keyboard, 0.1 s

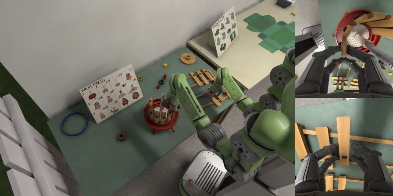R 488 1219 845, 1 100 1, -85 2 -53, 37, tips 18 -27 147, 18 26 147, -18 26 147, -18 -26 147. L 153 1027 625, 0 100 0, -60 0 80, 6, tips 19 11 146, 18 -11 146, -18 -5 145, -18 5 146. Base. Camera 1220, 0 83 56, 100 0 0

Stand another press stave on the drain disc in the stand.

R> f6 x1 L> f3 s1 x6
